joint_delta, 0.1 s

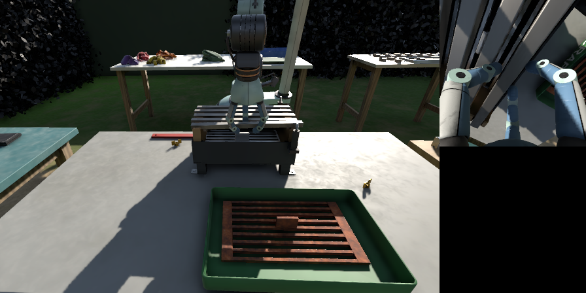R joints 14 12 101 4 66 -8, 400 -96 170, -17 5 -98, 98 -13 -17, 41, tips 0 -26 146, 26 15 147, -26 15 147. Torso joints 163. Base. Camera 996 -228 451, -86 8 -50, 10 99 -2

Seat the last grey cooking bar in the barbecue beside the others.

R500498500500502500498t500498500i499499499m502499499
